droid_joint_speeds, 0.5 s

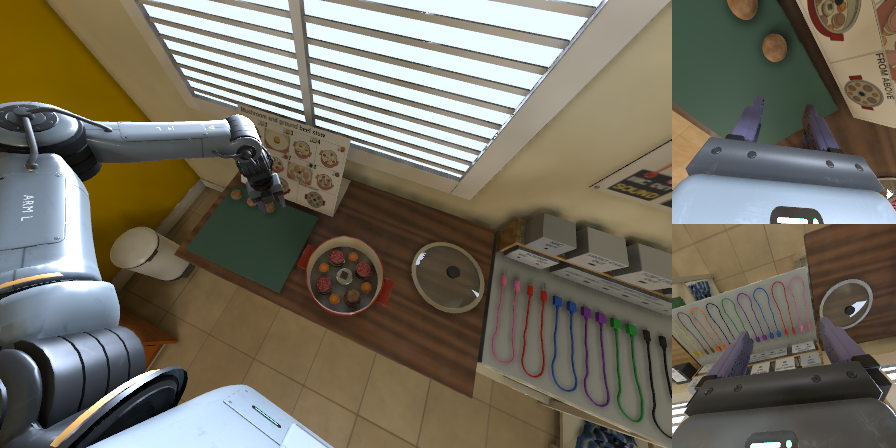R joints -10 135 5 103 -70 41 117, 413 -490 1196, 0 0 -100, 0 100 0, 94. L joints 101 61 -124 99 -66 2 -5, 455 402 904, 0 0 -100, 75 -67 0, 55. Torso joints 764. Base. Head 29 64. Camera 214 30 1556, 38 21 -90, 48 -88 0

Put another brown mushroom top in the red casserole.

[0.00, 0.00, 0.00, 0.00, 0.00, 0.00, 0.00, 0.00, -0.23, -0.05, -0.04, -0.50, 0.22, 0.12, -0.38, 0.41, -0.002, 0.000, 0.000, 0.000, 0.00, 0.00]
